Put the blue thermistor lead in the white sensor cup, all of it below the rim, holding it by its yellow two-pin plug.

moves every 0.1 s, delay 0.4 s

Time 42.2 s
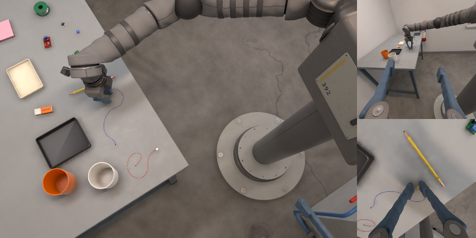C576 R438750335500600500510500600016e507679382 L559681236436531570577527558124e642733200

R500499500500432500500
R500500500500430499500
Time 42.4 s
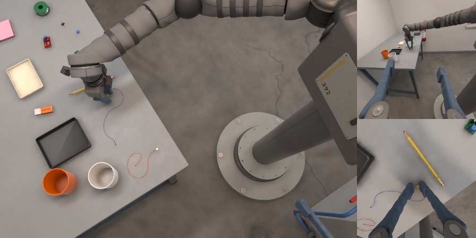C576 R438748336500600500504500600016e507678383 L559681236436531570577527558124e642733200

R499499500500430499500
R500499500500430499500
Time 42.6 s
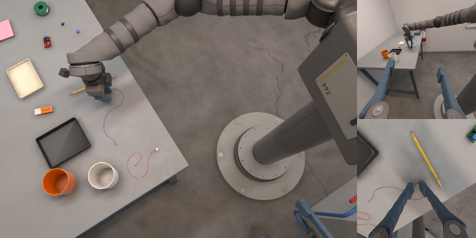C576 R438747336500600500483500598016e506677383 L559681236436531570577527558124e642733200

R500500501500433500500
R500504501499451500500
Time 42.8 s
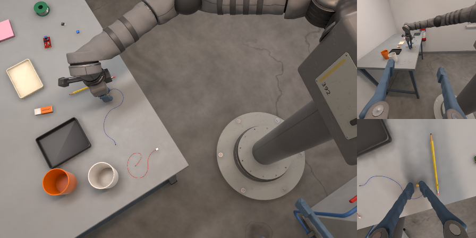C576 R438747336500600500439500579016e506675383 L559681236436531570577527558124e642733200

R500508502500472500500
R500510502
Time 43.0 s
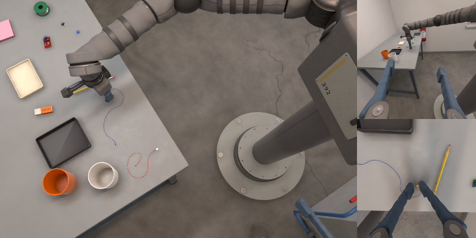C576 R438747336500600500419500559016e506673383 L559681236436531570577527558124e642733200

R501510501
R500507500
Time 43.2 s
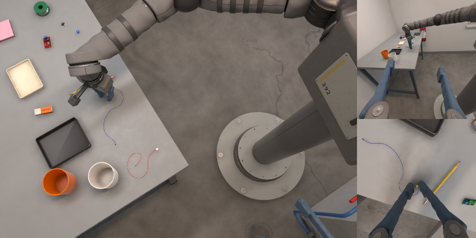C576 R438747336500600500402500519016e506672383 L559681236436531570577527558124e642733200

R500504500
hold
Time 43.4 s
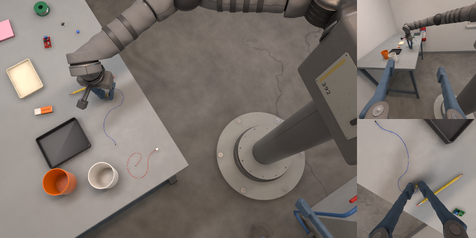C576 R438748336500600500401500510016e506673383 L559681236436532570577527558124e642733200

hold
R500503500500500500492
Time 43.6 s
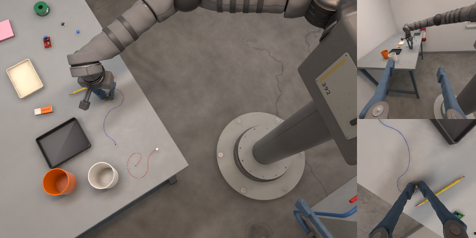C576 R438750336500600500400500509016e506673383 L559681236436531570577527558124e642733200

R500503500500500500492
R500503500500500500492
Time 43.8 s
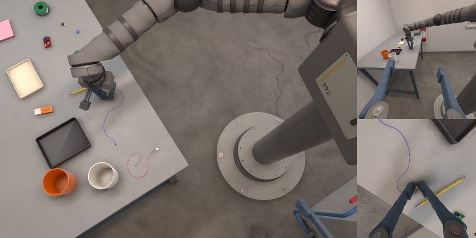C576 R438750336500600500400500509016e506673383 L559681236436531570577527558124e642733200

hold
hold
R500502500500500500494
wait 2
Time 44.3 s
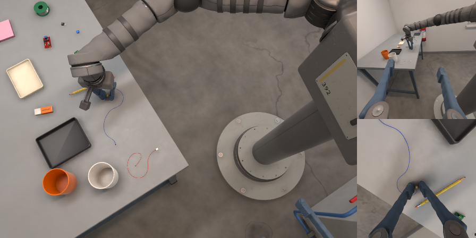C576 R438750336500600500400500509006e506673383 L559681236436531570577527558124e642733200

hold
hold
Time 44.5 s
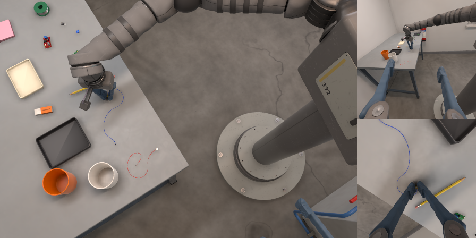C576 R438750336500600500400500509006e506673383 L559681236436531570577527558124e642733200

hold
hold
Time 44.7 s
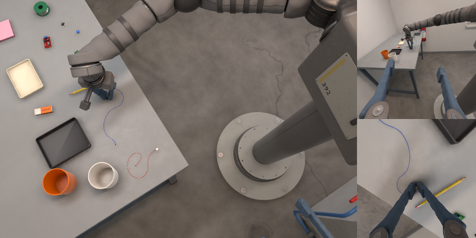C576 R438750336500600500400500509005e506673383 L559681236436531570577527558124e642733200

R501495495
R501486488
R502472477498500503500e498492498
R503460468497500505500
R504451459495500507500
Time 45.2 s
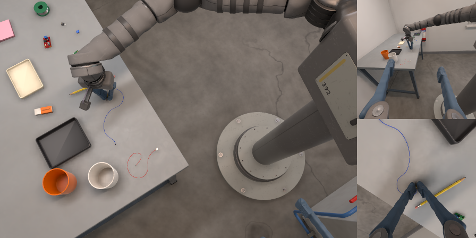C576 R438750336500600500400500509004e506673383 L559681236436531570577527558124e642733200

R504447453495501507500
R505446448495500507500
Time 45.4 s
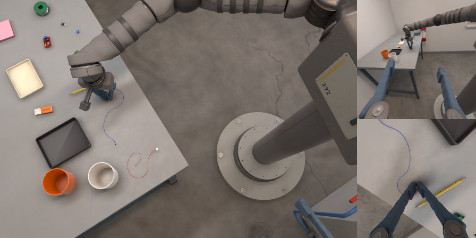C576 R438747333500600500400500509004e506672382 L559681236436531570577527558124e642733200

R505446445495500507500
R506446444495500508500
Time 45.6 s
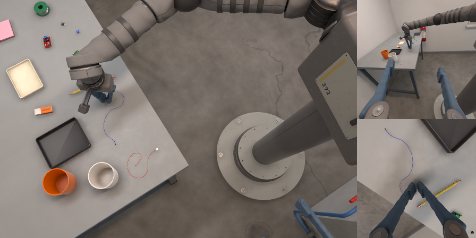C576 R439740327496600497400496509004e505670383 L559681236436532570577527558124e642733200

R506447444494500508500
R506447444494500508500
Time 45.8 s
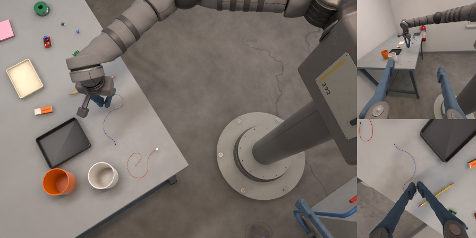C576 R439731319492600495401492509004e505666381 L559681236436532570577527558124e642733200

R506447444494500508500
R506447443494500508500
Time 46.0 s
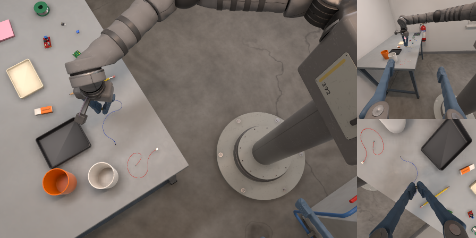C576 R440724313489599493401489509004e504663378 L559681236436532570577527558124e642733200

R507446444495500508500
R506443448495500508500e503476466
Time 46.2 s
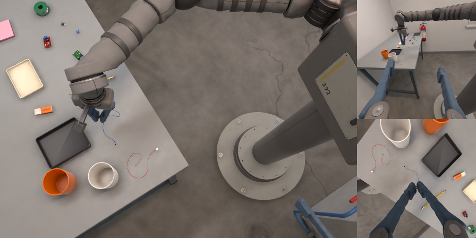C576 R441716304484598490402485510004e504659374 L559681236436532570577527558124e642733200

R505439454495500508500
R504433464494500508500
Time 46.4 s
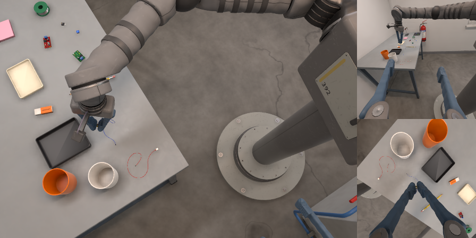C576 R442705292479597486403480511004e504655369 L559681236436532570577527558124e642733200

R503428474494500508500
R502425483494500508500
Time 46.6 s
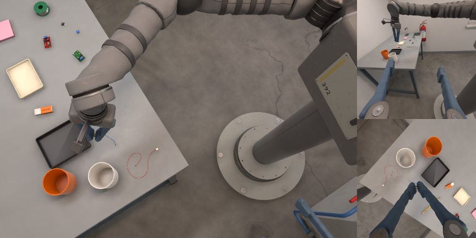C576 R443696284475595483403476511004e504651363 L559681236436532570577527558124e642733200

R502424489495500508500
R501428494495500508500
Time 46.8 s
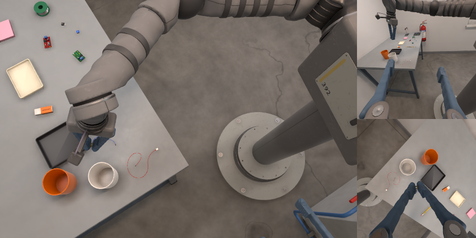C576 R444689278472594481404474512004e505647359 L559681236436532570577527558124e642733200

R500437497495500508500
R499457497
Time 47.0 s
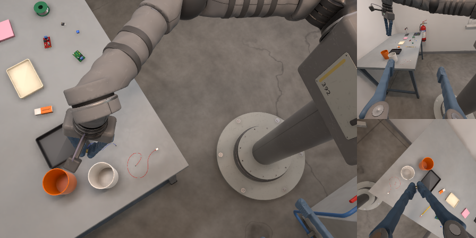C576 R444674274467592477406469513004e506641357 L559681236436532570577527558124e642733200

R498477495
R497492491
